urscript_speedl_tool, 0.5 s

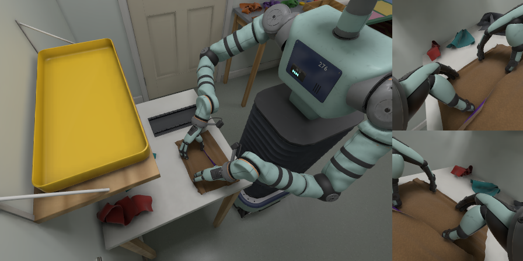R 12 694 402, 18 92 -33, -86 -1 -51, 60, tips 13 4 104, 18 75 105, 4 78 105. L 59 694 309, -12 93 36, 95 1 30, 71, tips 12 2 105, 18 -81 105, 4 -83 105. Base. Camera 709, 2 80 59, 100 -3 0

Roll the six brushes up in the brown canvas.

speedl(in_tool([0.001, -0.005, 0.000, 0.00, 0.00, 0.00]), a=5) # right
rq_move(49) # right
set_thumb([0.000, -0.002, 0.000]) # right
set_index([0.000, 0.002, 0.000]) # right
set_middle([-0.001, 0.002, 0.002]) # right
speedl(in_tool([0.001, 0.005, 0.000, 0.00, 0.00, 0.00]), a=5) # left
rq_move(24) # left
set_thumb([0.000, 0.004, 0.000]) # left
set_index([0.000, -0.004, 0.000]) # left
set_middle([0.000, -0.005, -0.001]) # left
set_base([0.000, 0.000, 0.000])
